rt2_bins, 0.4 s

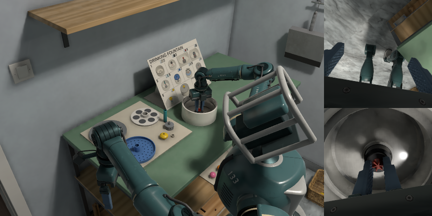R 240 -611 51, -1 -1 -100, -90 -44 1, 19. L 471 142 269, 0 0 -100, 0 -100 0, 110. Base. Camera 244 676 964, 12 -80 -58, -99 -15 0

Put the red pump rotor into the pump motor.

0 128 128 128 128 128 128 177 128 128 128 128 128 128 0 128 128 128
